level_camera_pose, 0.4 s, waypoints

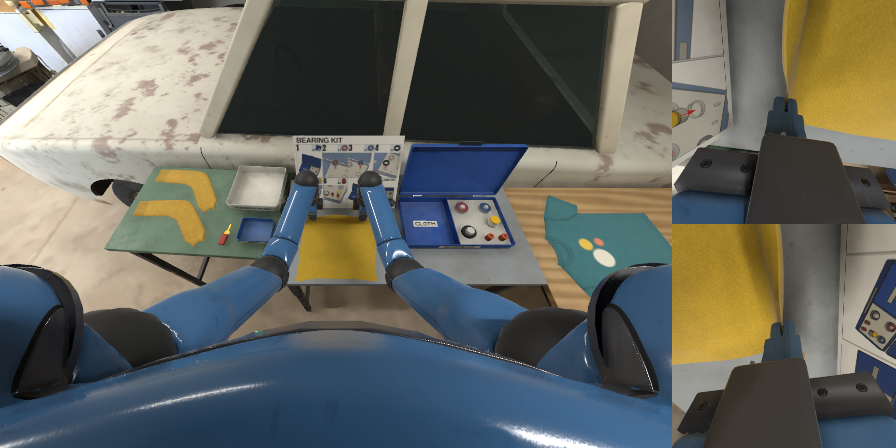R 109 785 482, 0 100 2, 1 -2 100, 2. L -94 785 484, 0 100 2, -2 2 -100, 2. Base. Head 0 60. Camera 827, 0 87 50, 100 0 0
R527696371500600502501498600002 L476696371500600502498502400002 B500500500 E500500

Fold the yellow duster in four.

R528686356501598519501481598005 L477686357500598520498520402004
